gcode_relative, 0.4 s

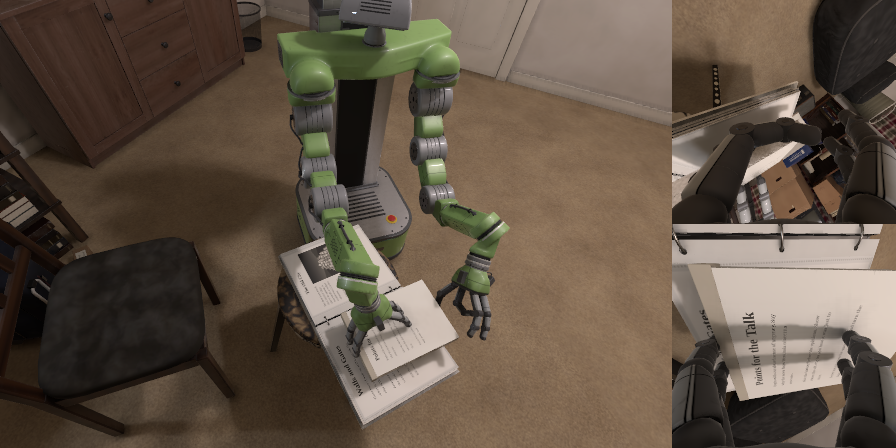R 689 -186 541, 15 26 -96, -16 96 23, 126, tips 18 -74 146, 18 74 147, -18 74 147, -18 -75 146. L 718 24 533, 58 -46 -68, 81 25 52, 32, tips 18 69 147, 18 21 107, -18 -57 146, -18 58 147. Camera 984 -425 1406, -59 21 -78, 29 95 4

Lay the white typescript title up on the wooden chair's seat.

T1 G91 G1 X0.0 Y0.1 Z1.4 A0.0 B0.0 C0.0 S116.2
T1 M100 (thumb) 0.0 1.1 0.4
T1 M100 (ring) 0.0 1.8 0.6
T2 G91 G1 X-0.2 Y-0.8 Z1.7 A0.0 B0.0 C0.0 S32.4
T2 M100 (middle) 0.0 1.2 2.8
